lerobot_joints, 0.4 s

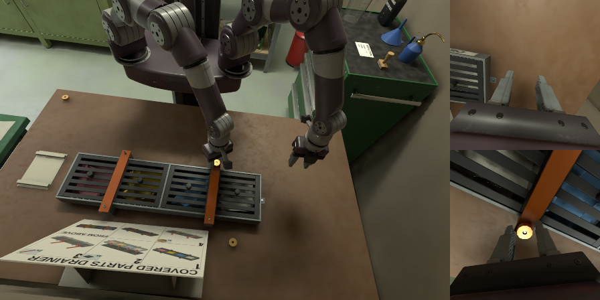R joints -49 46 29 71 0 35 -166, 361 162 69, 0 0 -100, 59 -81 0, 38. L joints 39 29 25 93 0 33 -40, 370 445 146, 0 0 -100, 0 100 0, 42. Torso joints 812. Base. Camera 770 166 812, -53 3 -85, -8 99 8
{"right_j1.pos": -49.3, "right_j2.pos": 45.5, "right_j3.pos": 28.9, "right_j4.pos": 70.7, "right_j5.pos": -0.1, "right_j6.pos": 34.6, "right_j7.pos": -166.5, "right_grip.pos": 40, "left_j1.pos": 39.4, "left_j2.pos": 28.6, "left_j3.pos": 25.3, "left_j4.pos": 93.5, "left_j5.pos": 0.0, "left_j6.pos": 32.5, "left_j7.pos": -39.7, "left_grip.pos": 45, "t1.pos": 812.1, "forward.pos": 0.0, "left.pos": 0.0, "turn_left.pos": 0.0}

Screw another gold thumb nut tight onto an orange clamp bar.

{"right_j1.pos": -49.3, "right_j2.pos": 45.7, "right_j3.pos": 28.8, "right_j4.pos": 70.6, "right_j5.pos": -0.1, "right_j6.pos": 34.7, "right_j7.pos": -166.1, "right_grip.pos": 18, "left_j1.pos": 39.4, "left_j2.pos": 28.6, "left_j3.pos": 25.3, "left_j4.pos": 93.5, "left_j5.pos": 0.0, "left_j6.pos": 32.5, "left_j7.pos": -39.7, "left_grip.pos": 45, "t1.pos": 812.1, "forward.pos": 0.0, "left.pos": 0.0, "turn_left.pos": 0.0}
